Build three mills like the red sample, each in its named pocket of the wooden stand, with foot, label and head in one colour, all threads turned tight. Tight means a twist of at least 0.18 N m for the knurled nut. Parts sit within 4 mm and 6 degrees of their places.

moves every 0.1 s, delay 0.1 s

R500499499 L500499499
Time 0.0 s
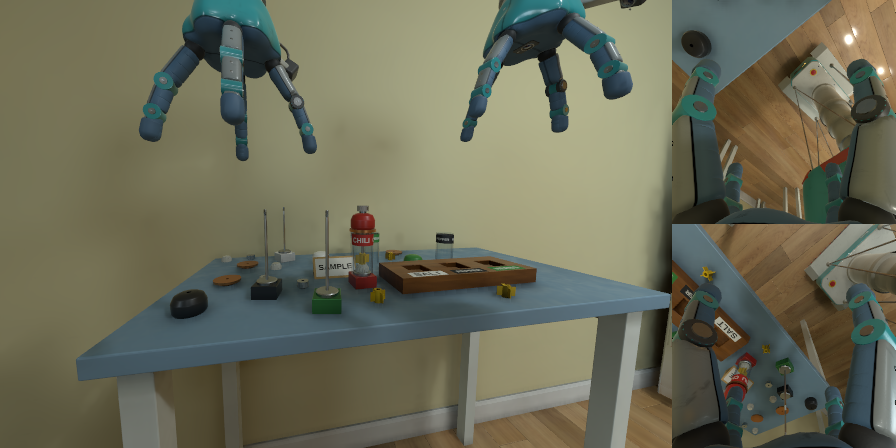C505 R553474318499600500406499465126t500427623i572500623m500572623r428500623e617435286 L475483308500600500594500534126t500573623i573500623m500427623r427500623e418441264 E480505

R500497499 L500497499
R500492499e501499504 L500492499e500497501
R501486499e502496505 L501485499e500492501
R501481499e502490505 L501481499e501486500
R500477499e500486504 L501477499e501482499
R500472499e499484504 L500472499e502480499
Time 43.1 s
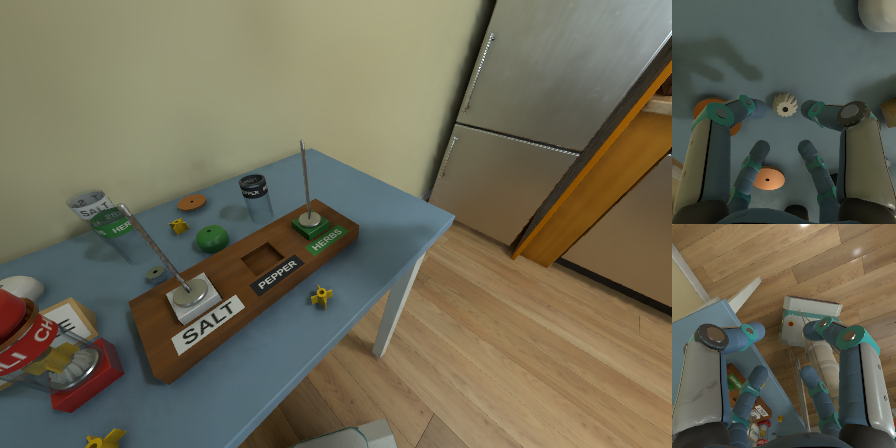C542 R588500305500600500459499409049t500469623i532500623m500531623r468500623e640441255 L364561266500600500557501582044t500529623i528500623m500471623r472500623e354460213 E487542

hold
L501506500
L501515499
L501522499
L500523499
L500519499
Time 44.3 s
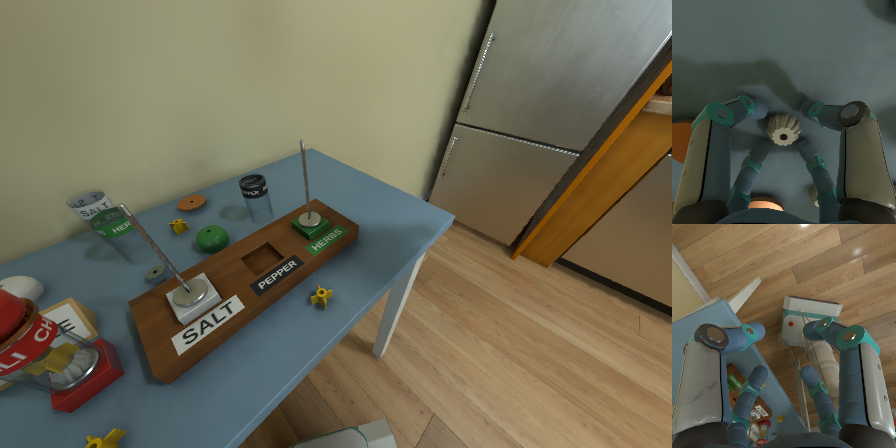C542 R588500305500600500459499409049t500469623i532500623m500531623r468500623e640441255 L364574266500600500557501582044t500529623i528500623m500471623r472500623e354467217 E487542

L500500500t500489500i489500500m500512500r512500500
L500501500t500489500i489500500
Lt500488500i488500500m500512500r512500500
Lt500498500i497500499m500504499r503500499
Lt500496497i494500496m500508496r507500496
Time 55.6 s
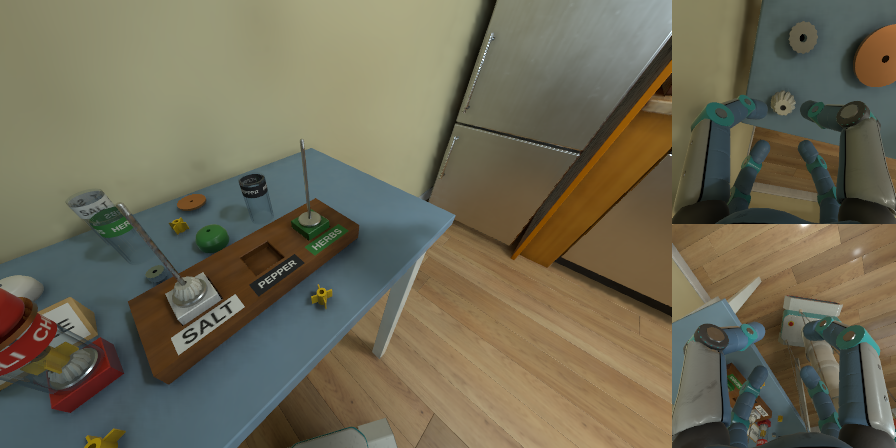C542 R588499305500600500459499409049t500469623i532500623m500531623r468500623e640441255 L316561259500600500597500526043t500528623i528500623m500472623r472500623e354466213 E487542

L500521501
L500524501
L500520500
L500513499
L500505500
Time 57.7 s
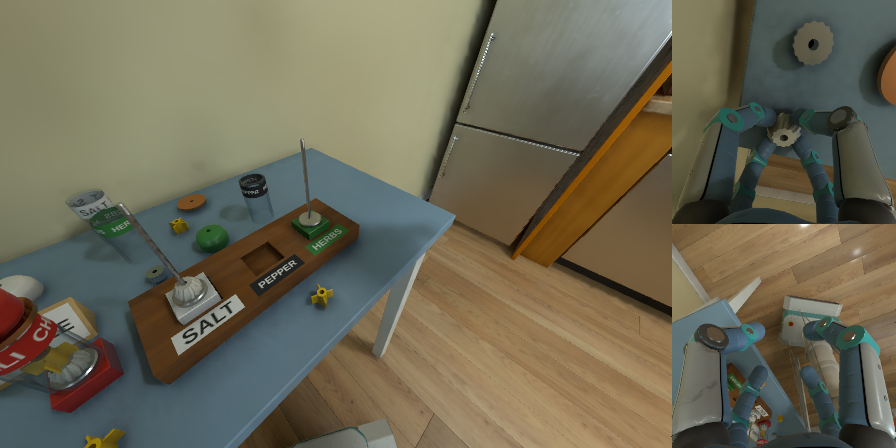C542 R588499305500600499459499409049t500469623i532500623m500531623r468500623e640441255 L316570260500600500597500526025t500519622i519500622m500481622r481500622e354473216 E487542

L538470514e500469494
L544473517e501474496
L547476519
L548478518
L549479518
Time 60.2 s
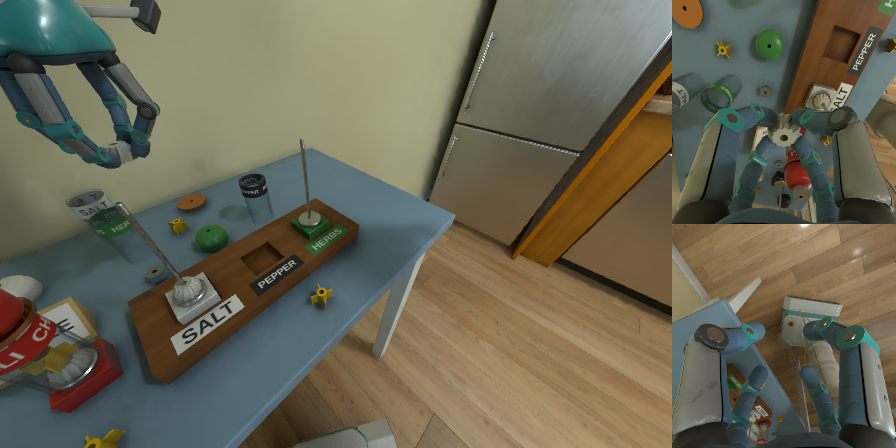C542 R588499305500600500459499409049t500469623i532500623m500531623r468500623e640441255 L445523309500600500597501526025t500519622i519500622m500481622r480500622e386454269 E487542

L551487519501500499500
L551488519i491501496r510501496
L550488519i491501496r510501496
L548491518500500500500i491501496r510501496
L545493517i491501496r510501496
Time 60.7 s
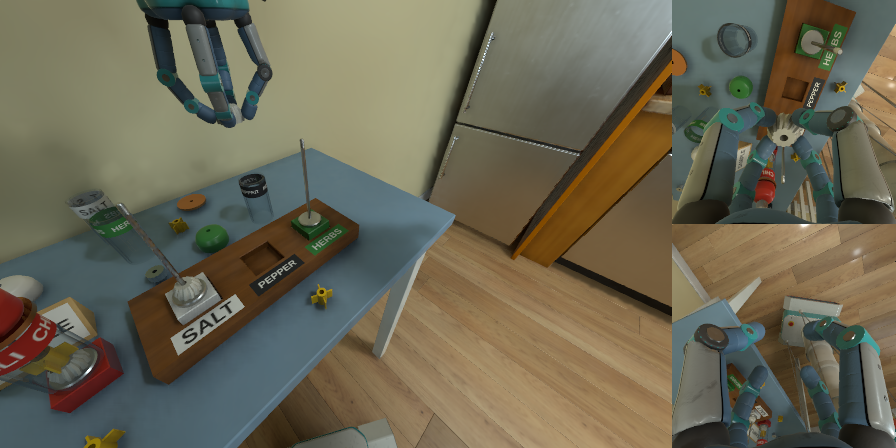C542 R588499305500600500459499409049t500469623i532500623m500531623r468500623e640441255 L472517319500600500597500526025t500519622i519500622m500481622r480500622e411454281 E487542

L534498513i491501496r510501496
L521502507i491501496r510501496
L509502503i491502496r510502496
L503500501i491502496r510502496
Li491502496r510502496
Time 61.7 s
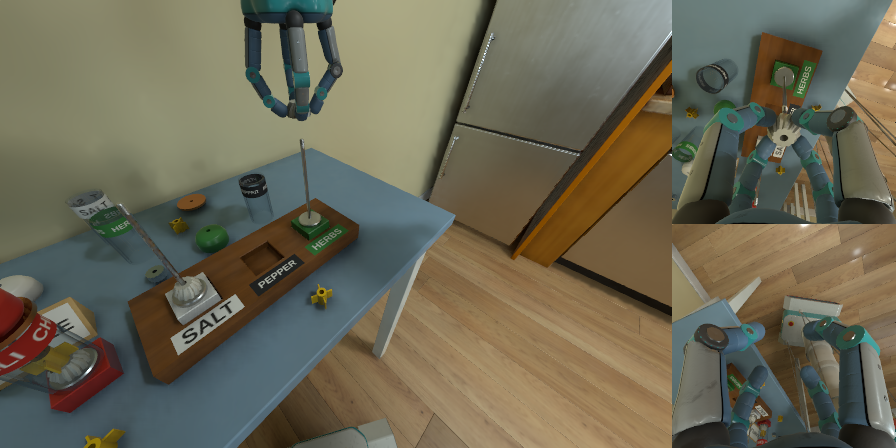C542 R588499305500600499459499409049t500469623i532500623m500531623r468500623e640441255 L488519325500600500597500526025t500519622i519500622m500481622r480500622e428456284 E487542

L500517499i491502496r510502496
L500513499i491502496r510502496
L500508499i491502496r510502496
Li491502496r510502496
Li491502496r510502496
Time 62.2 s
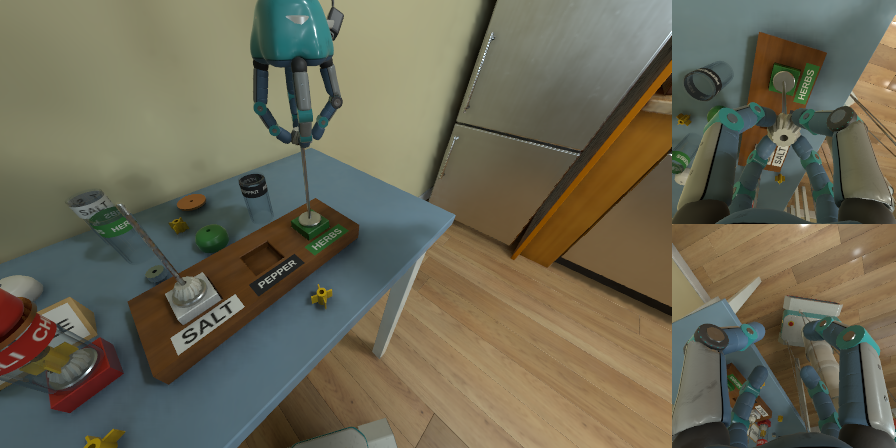C542 R588499305500600499459499409049t500469623i532500623m500531623r468500623e640441255 L488526325500600500597500526025t500519622i519500622m500481622r480500622e429461284 E487542

Li491502496r510502496
Li491502496r510502496
L500500499i491502496r510502496
L500507499i491502496r510502496
L500516499i491502496r510502496
L500523499i491502496m500510496r510502496
L500526499i491502496r510502496
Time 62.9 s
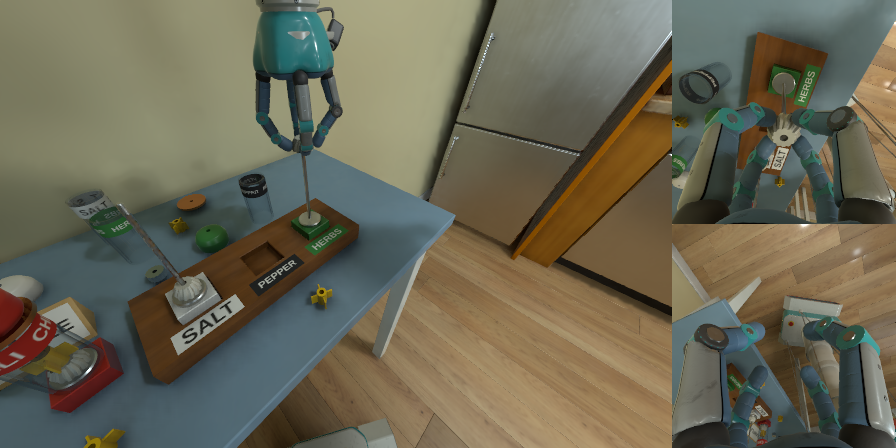C542 R588499305500600500459499409049t500469623i532500623m500531623r468500623e640441255 L488530325500600500597500526025t500519622i519500622m500481622r480500622e429463285 E487542

L500527499i491502496r510502496
L500526499i491502496r510502496
L500520500i491502496r510502496
L500514499i491502496r510502496
L500507499i491502496r510502496
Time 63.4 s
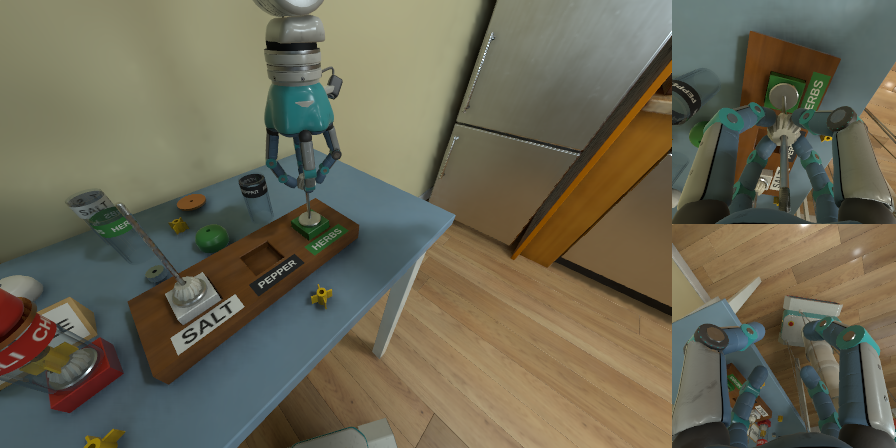C542 R588499305500600499459499409049t500469623i532500623m500531623r468500623e640441255 L488543325500600500597500526025t500519622i519500622m500481622r480500622e431471284 E487542

Li491502496r510502496
Li491502496r510502496
Li491502496r510502496
Lt500494498i493502497m500508497r508502497
Lt500498499i498501499m500503499r503501499
Lt500501500i501500500m500499500r499500500
Lt500502500i502500500m500498500r498500500
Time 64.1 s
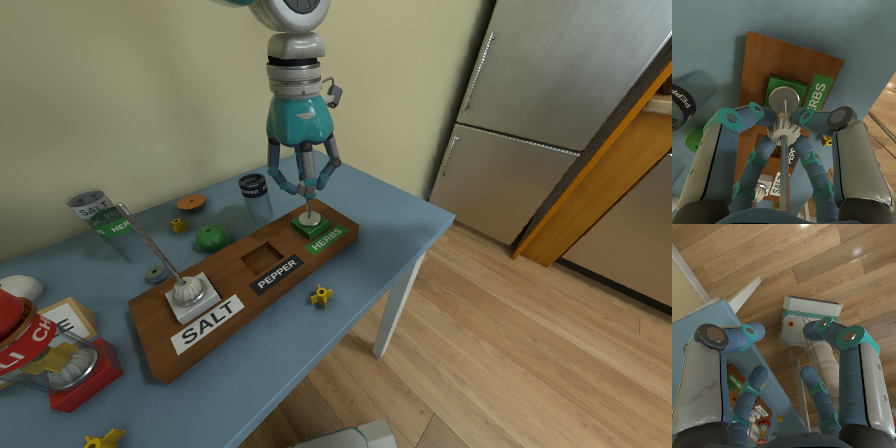C542 R588499305500600499459499409049t500469623i532500623m500531623r468500623e640441255 L488546325500600500597500526025t500519622i519500622m500480622r480500622e431472284 E487542

Lt500503500i503500500m500497500r497500500
Lt500504500i504500500m500496500r496500500
L501497499t500506500i506500500m500494500r494500500
L501491499t500506501i506500501
L500483499500501500500m500496501r496500501
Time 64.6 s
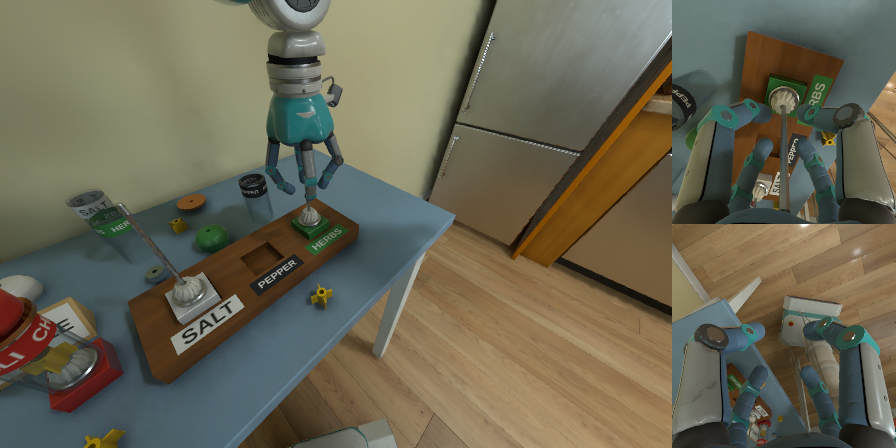C542 R588499305500600499459499409049t500469623i532500623m500531623r468500623e640441255 L488546325500600500597500526035t500524622i523500622m500476623r476500622e431472284 E487542

L500471500500504500500i503500501
L500461499500508500500m500498500
L500453499500510500500m500499500
L501451498500510500500
L502458491500509500500
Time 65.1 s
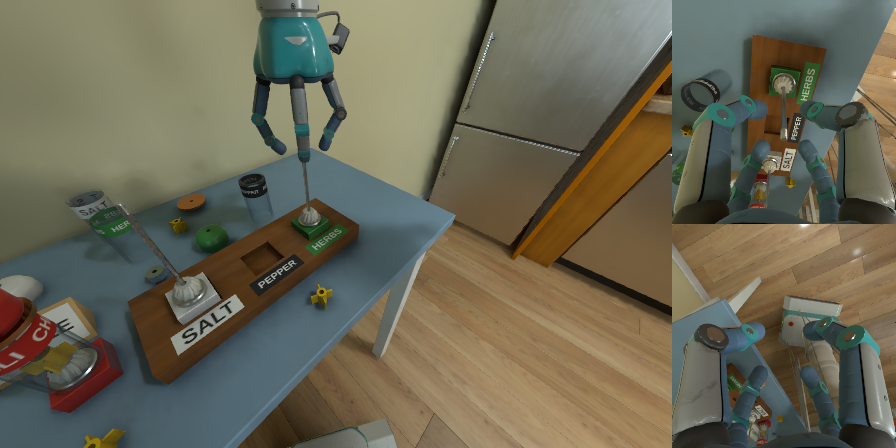C542 R588499305500600499459499409049t500469623i532500623m500531623r468500623e640441255 L488527325500600500599500514043t500528623i528500623m500472623r472500623e429463285 E487542

L504470481500509500500
L506488470500509500500
L508505461500510500500e492495499
L508519458500511500500
L508528460500511500500
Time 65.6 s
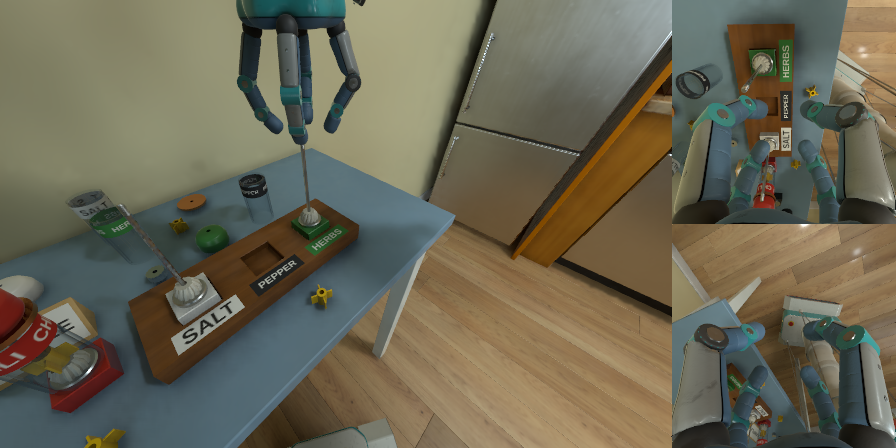C542 R588499305500600499459499409049t500469623i532500623m500531623r468500623e640441255 L491519313500600500600500498043t500528623i528500623m500471623r472500623e424455284 E487542

L507537465499511500500
L506542472499511500500
L504546480500511500500
L503548486500511500500
L502547491500511500500
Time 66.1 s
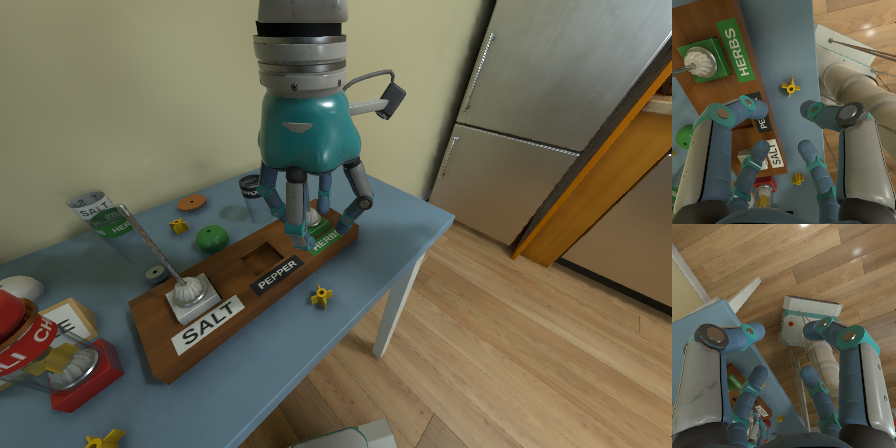C542 R588500305500600499459499409049t500469623i532500623m500531623r468500623e640441255 L494542295500600500597500475043t500528623i528500623m500471623r472500623e425465284 E487542

L501543494500510500500
L501532497500507500500
L500520499500505500500
L499509499
L500502499
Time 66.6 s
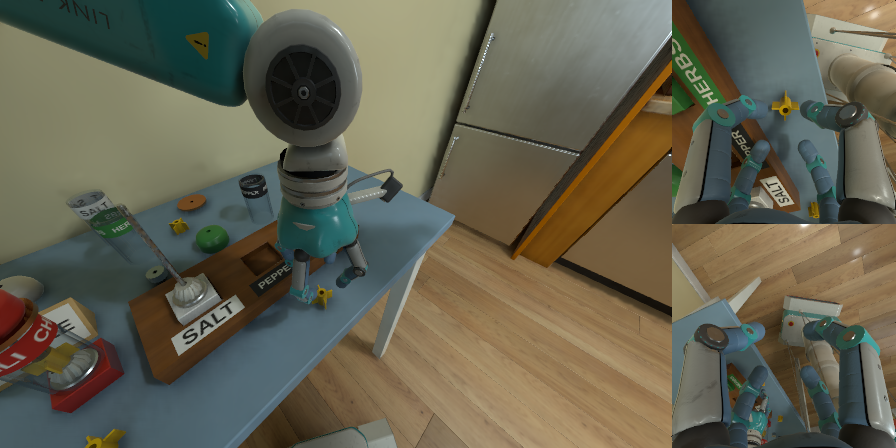C542 R588500305500600500459499409049t500469623i532500623m500531623r468500623e640441255 L494560294500600500593500462043t500528623i528500623m500471623r472500623e428477284 E487542

hold
hold
L500502499t500495500i495500500m500505500r505500500
L500506499
L500509498t500495500i495500500m500505500r506500500
L500509498t500495500i495500500m500505500r506500500
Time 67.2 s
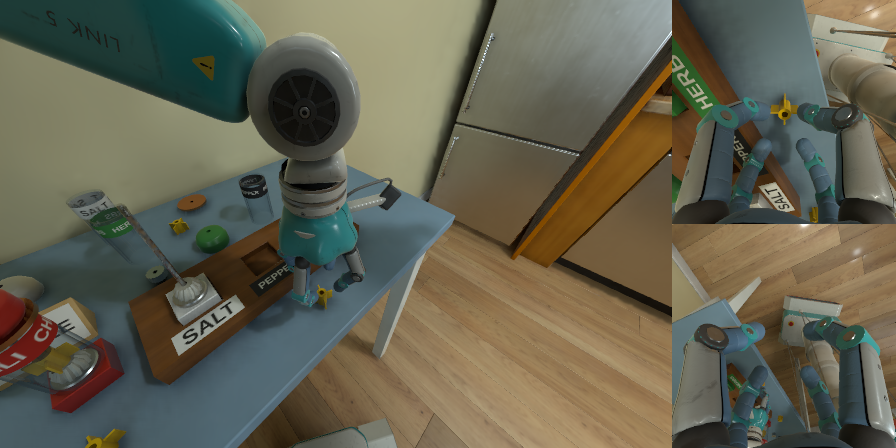C542 R588500305500600500459499409049t500469623i532500623m500531623r468500623e640441255 L494562293500600500592500462036t500524623i525500623m500475623r475500623e428479283 E487542

L500508499t500496500i495500500m500505500r505500500
L500508500t500496499i494500498m500506498r506500498
L500508500t500498500i498500500m500503500r502500500
L500508499
L500508499
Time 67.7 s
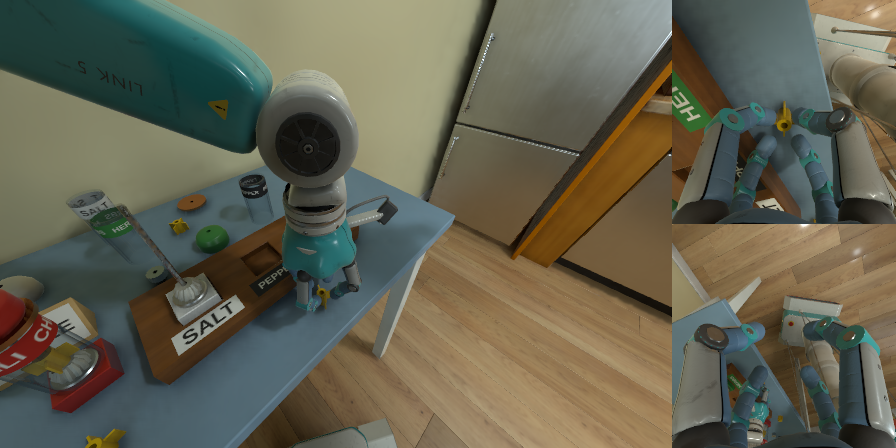C542 R588500305500600499459499409049t500469623i532500623m500531623r468500623e640441255 L494568293500600500592500462025t500519623i519500623m500481623r481500623e429482283 E487542

L500508499
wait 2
L500499500
hold
Lt500496500i495500500m500505500r505500500
Lt500495500r506500500
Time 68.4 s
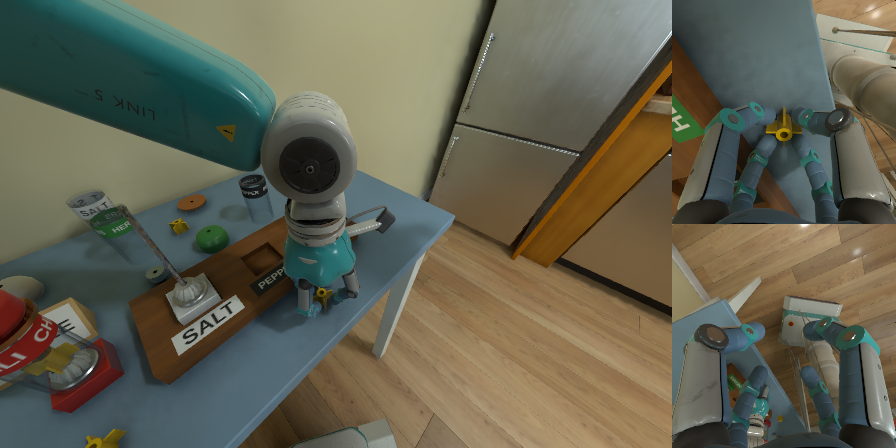C542 R588500305500600500459499409049t500469623i532500623m500531623r468500623e640441255 L494571293500600500592500462024t500519623i520500623m500481623r481500623e430484282 E487542

Lt500495500i494500500m500506500
Lt500495500i494500500m500506500r506500500
Lt500495500i494500500m500506500r506500500
Lt500495500i494500500m500506500r506500500
Lt500498499i496500498m500504498r504500498
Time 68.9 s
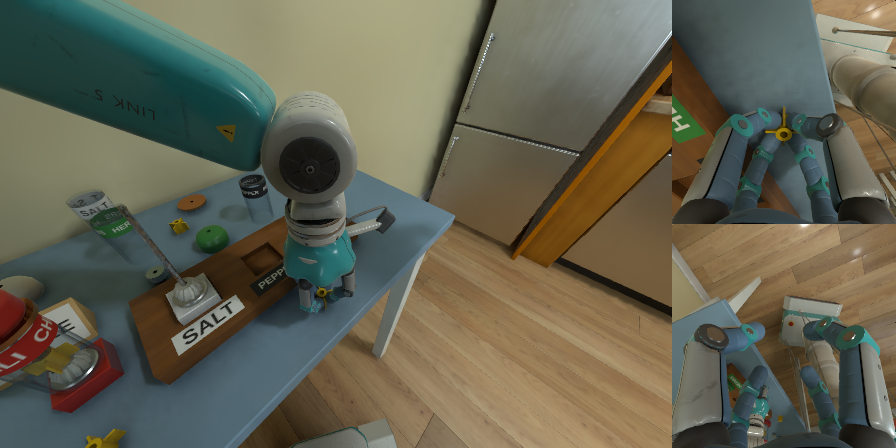C542 R588500305500600499459499409049t500469623i532500623m500531623r468500623e640441255 L494571293500600500592500462012t500512624i513500624m500487624r487500624e430484282 E487542

Lt500494496i490500494m500511494r511500494
L500498500t500490493i484500490m500517489r516500489
L500491500t500488493i483500489m500518489r518500489
L500482500m500517490
L500470500i484500491
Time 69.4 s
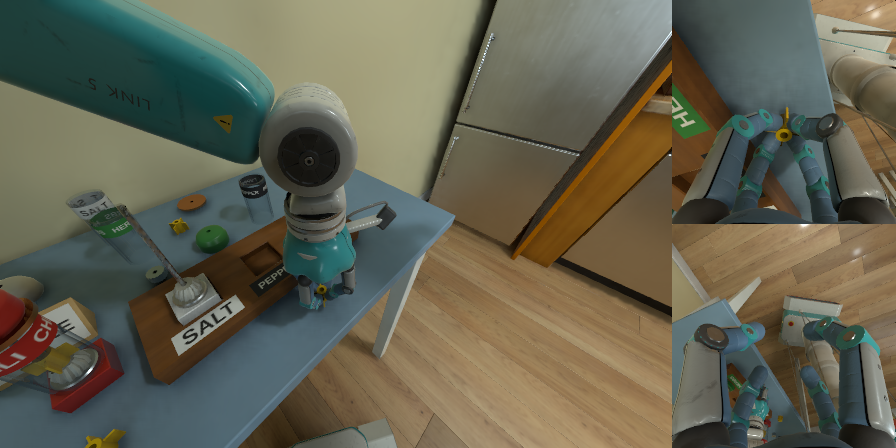C542 R588500305500600499459499409049t500469623i532500623m500531623r468500623e640441255 L494568293500600500592500462008t500511623i511500623m500489623r489500623e430483282 E487542

L500460501
L500451504
L499447507
L497447512
L496449517
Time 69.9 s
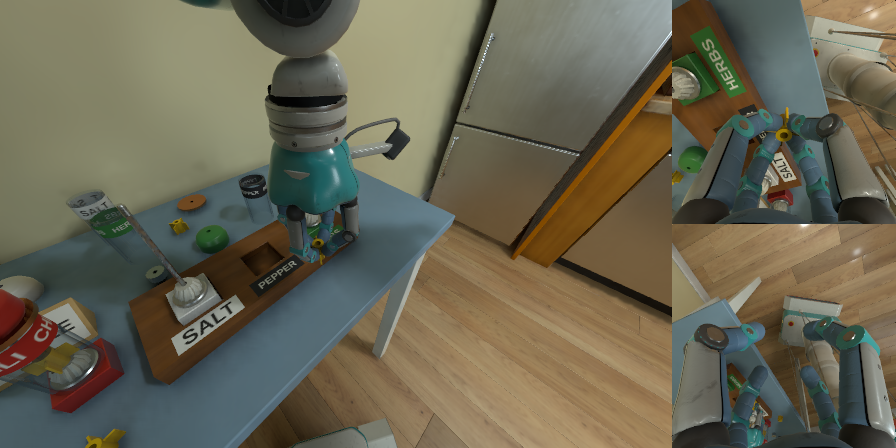C542 R588500305500600499459499409049t500469623i532500623m500531623r468500623e640441255 L494545296500600500592500462008t500511623i511500623m500489623r489500623e426470284 E487542

L496451522
L495454527
L493458533
L492462537
L492468538
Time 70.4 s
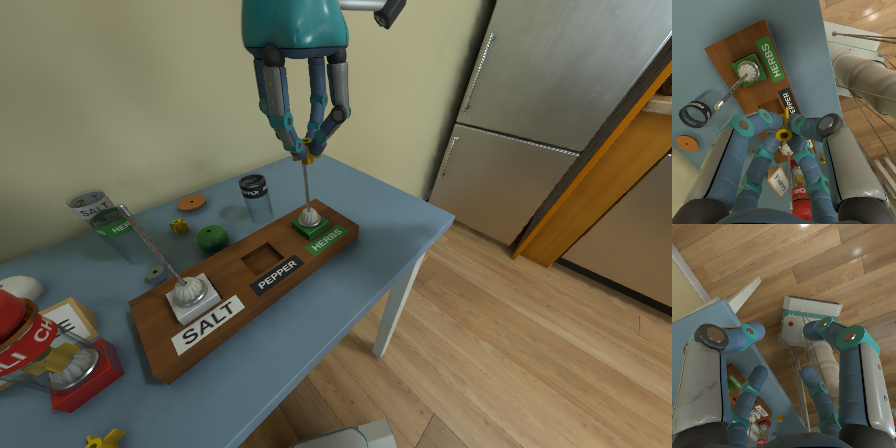C542 R588500305500600500459499409049t500469623i532500623m500531623r468500623e640441255 L491521311500600500592500462008t500511623i511500623m500489623r489500623e424457284 E487542

L493476535
L496488525
L497500514
L498504506
hold
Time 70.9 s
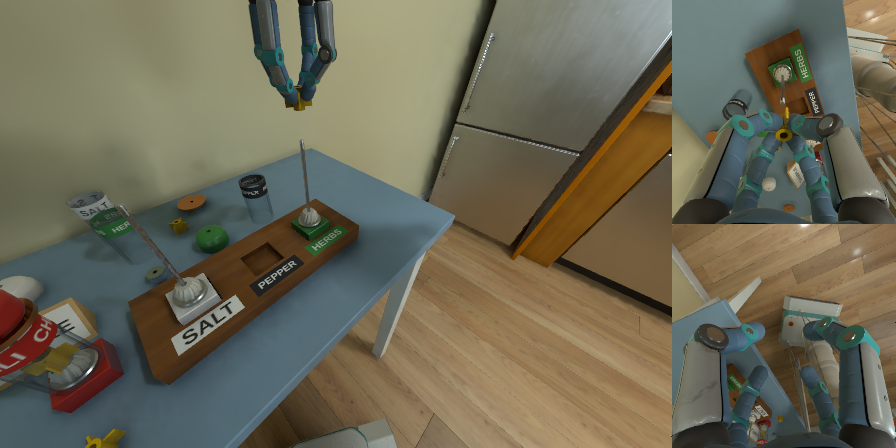C542 R588500305500600500459499409049t500469623i532500623m500531623r468500623e639441255 L488513324500600499592500462008t500511623i511500623m500489623r489500623e428454284 E487542

hold
hold
hold
L500506499
L501514499
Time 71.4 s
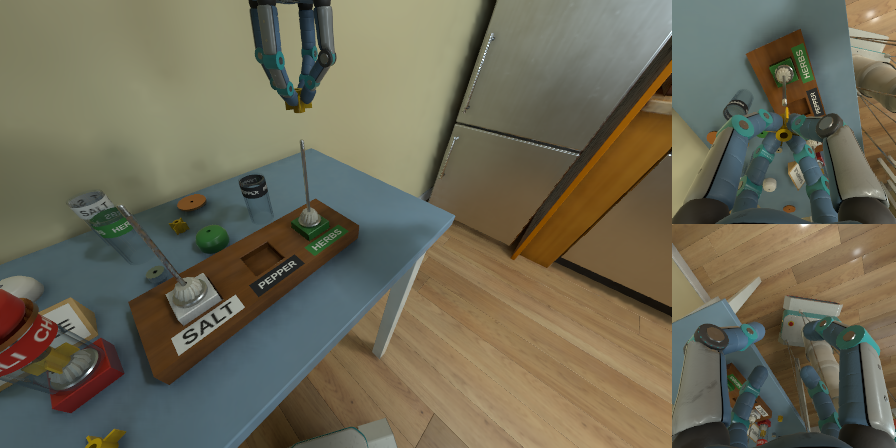C542 R588500305500600499459499409049t500469623i532500623m500531623r468500623e640441255 L488514325500600500592500462008t500511623i511500623m500489623r489500623e428454284 E487542

L501518498
L500517499
L500513499
L500507499
L500503499
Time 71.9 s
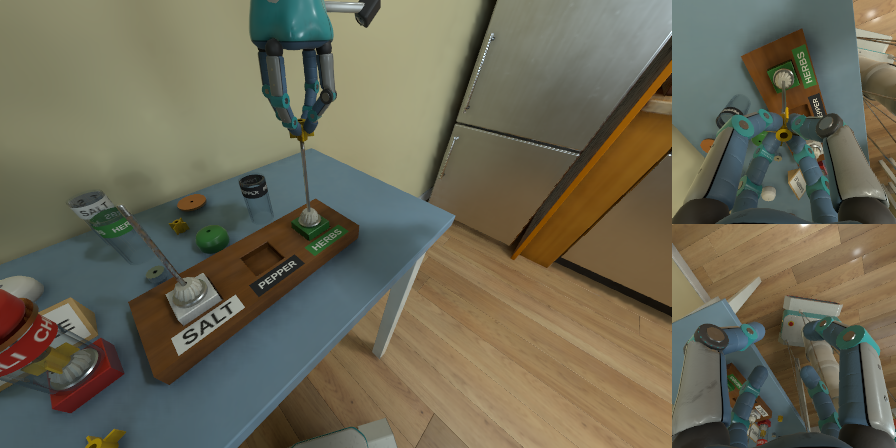C542 R588500305500600499459499409049t500469623i532500623m500531623r468500623e640441255 L488523325500600500592500462008t500511623i511500623m500489623r489500623e429459284 E487542

hold
hold
hold
L500505499
L500513499
L500519499
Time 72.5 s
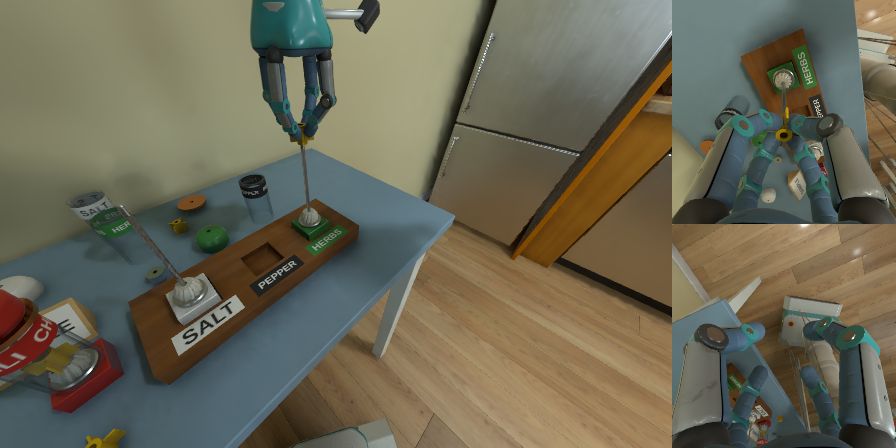C542 R588500305500600500459499409049t500469623i532500623m500531623r468500623e640441255 L488525325500600500592500462008t500511623i511500623m500489623r489500623e428460284 E487542

L501522500
L500523500
L500523499
L500523499
L500523499
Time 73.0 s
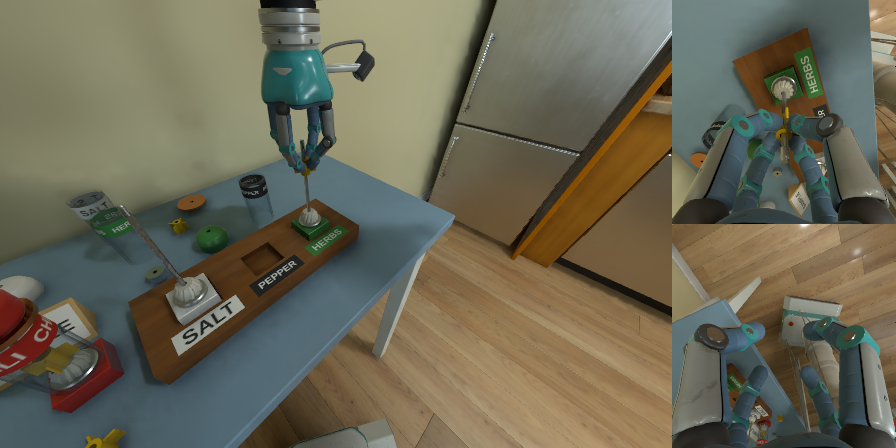C542 R588500305500600499459499409049t500469623i532500623m500531623r468500623e640441255 L488537325500600500592500462008t500511623i511500623m500489623r489500623e430467285 E487542

L500518499
L500512499
L500506499
hold
hold
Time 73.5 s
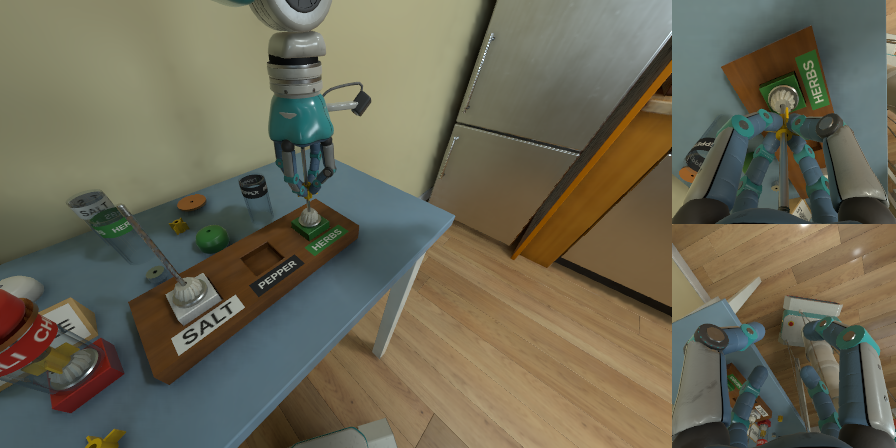C542 R588500305500600499459499409049t500469623i532500623m500531623r468500623e640441255 L488546324500600500592500462008t500511623i511500623m500489623r489500623e431473284 E487542

hold
L500498500t500495497i492501496m500509495r509501495
Lt500499500i499500500m500501500r501500500
Lt500502500i501500500m500499500r499500500
Lt500503500i503500500m500497500r497500500
Lt500504499i504500499m500497499r497500499
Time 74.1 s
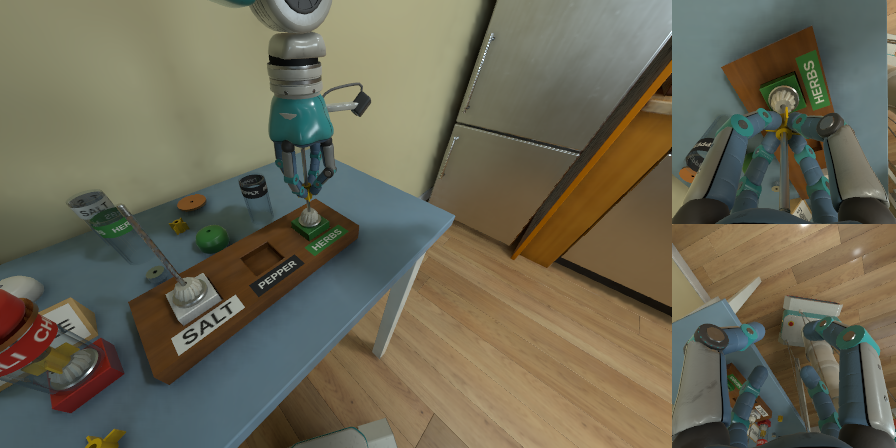C542 R588500305500600499459499409049t500469623i532500623m500531623r468500623e640441255 L488546325500600500592500462012t500513623i513500624m500487624r487500624e431473284 E487542

L500497499t500508499i508500499m500491499r491500499
L500490499t500515500i515500500m500484500r484500500
L500481500500499500500t500522500i522500500m500477500r477500500
L500468500500496500500i519500500m500481500r481500500
L500457499500494500500t500511500i513500500
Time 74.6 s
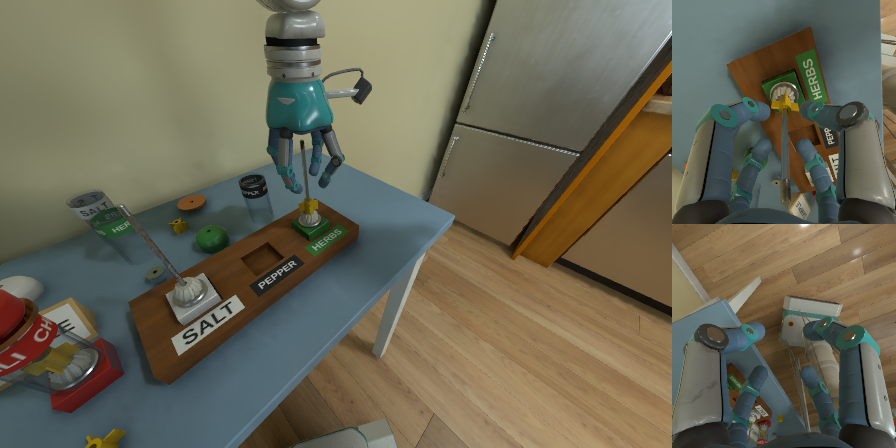C542 R588500305500600499459499409049t500469623i532500623m500531623r468500623e640441255 L488541325500600500593500463048t500532623i529500623m500470623r470500623e430470284 E487542

L500451499500494500500
L496454498500494500500
L483465497500493500500
L468478495500493500500
L455493494500493500500
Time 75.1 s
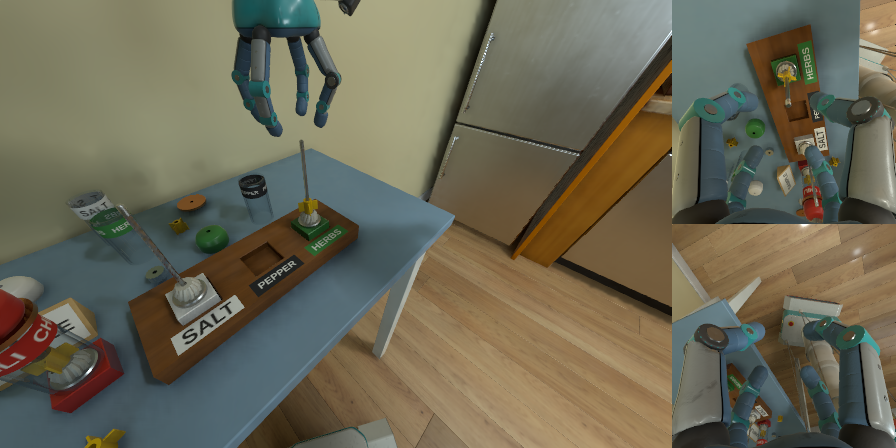C542 R588500305500600499459499409049t500469623i532500623m500531623r468500623e639441255 L483519324500600500597500475064t500539623i538500623m500462623r462500623e425457284 E487542

L449503494500493500500
L448510493500492500500
L448513493500492500500
L448516493499492500500e460503482
L449517494499492500500
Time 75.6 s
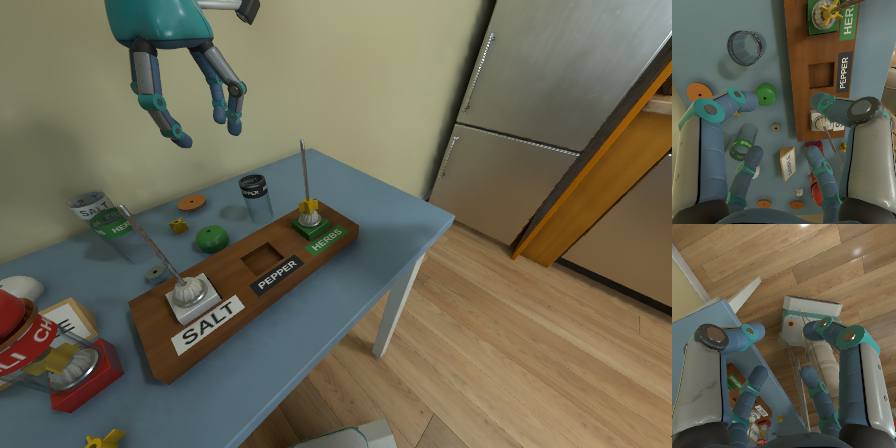C542 R587500305500600499459499409049t500469623i532500623m500531623r468500623e640441255 L456523321500600500599500489064t500539623i538500623m500462623r462500623e401457278 E487542

L450518494500492501500
L450519493500493501500
L450519493500493500500
L451521493500492500500
L455523494500492500500
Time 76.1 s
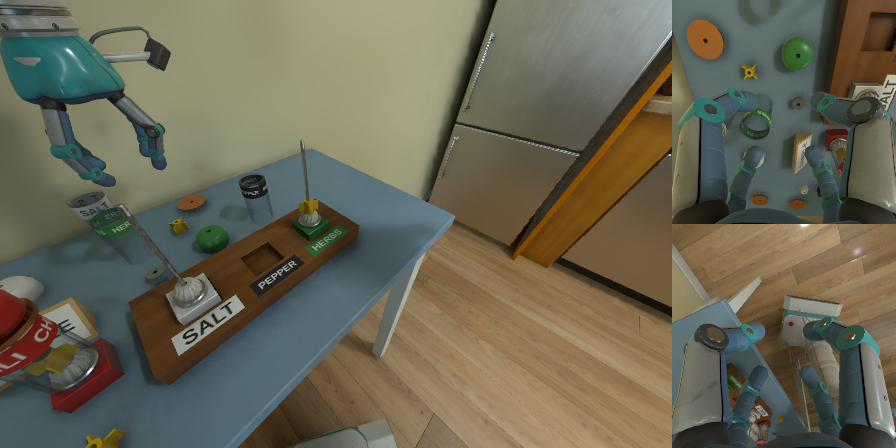C542 R587500305500600499459499409049t500469623i532500623m500531623r468500623e640441255 L429534319500600500600500503064t500539623i538500623m500462623r462500623e383460267 E487542

L460523495500493500500
L472519496500495500500
L484515497500497501500
L494508499
hold
